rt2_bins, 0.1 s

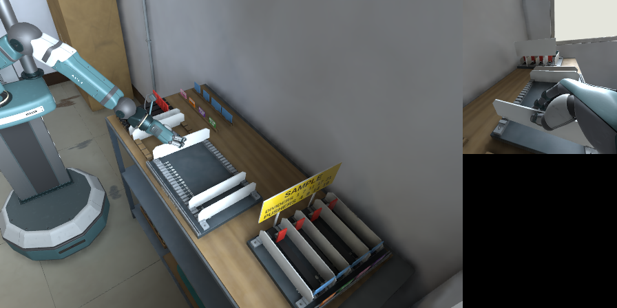R 607 534 109, 2 72 -69, 100 -5 -2, 0, tips 15 40 124, 24 53 125, 6 52 125. Base. Camera 1397 123 948, -53 45 -72, 59 81 7

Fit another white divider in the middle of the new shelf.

0 130 128 128 127 129 126 255 128 128 128 128 128 128 128 128 128 128 128 128
